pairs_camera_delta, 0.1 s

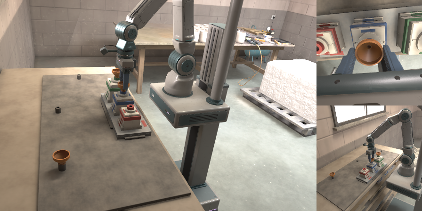R -149 -93 1141, -11 89 45, -35 -46 82, 51. Base. Camera 614, 10 -89 -45

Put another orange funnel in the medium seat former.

position x=+0 y=+1 z=+0 grip=+13 | base forward=+0 left=+0 turn_left=+0.0
